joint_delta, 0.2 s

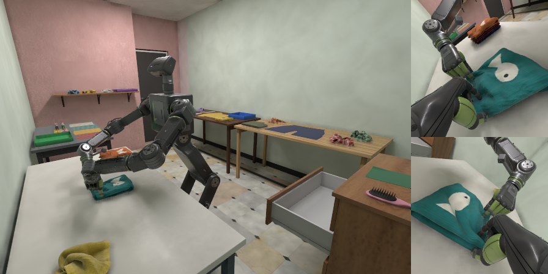R joints 55 32 -76 72 108 -54 -70, 484 -77 806, -4 14 -99, 1 99 14, 14, tips 15 26 125, 15 67 126, 7 44 75, -10 40 66, -21 39 59. L joints 55 26 -72 70 97 -60 -60, 482 53 810, -8 -4 -100, 0 100 -4, 16, tips 15 -25 124, 15 -68 126, 6 -43 74, -10 -40 66, -21 -40 59. Torso joints 463. Base. Camera 577 1144 1370, -56 -78 -27, -81 59 -2

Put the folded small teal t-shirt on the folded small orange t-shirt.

R495496502490501500491499t500500500i500500500m500500500r500500500l500500500 L494496501490500503491501t500500500i500501499m499500500r500500500l500500500 B500500500
